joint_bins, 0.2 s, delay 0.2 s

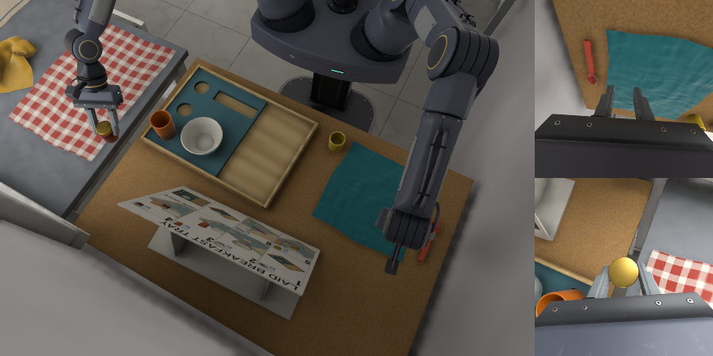R joints 48 44 26 77 -15 31 -48, 594 -452 897, 50 17 -85, 32 -95 0, 42. L joints 7 59 -9 56 -24 82 -5, 550 347 884, -34 14 -93, -8 -99 -12, 30. Torso joints 537. Base. Camera 879 165 1792, -33 -17 -93, -38 92 -3

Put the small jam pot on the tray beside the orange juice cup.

143 112 134 166 133 107 126 82 128 128 128 128 128 128 128 69 128 128 128 128
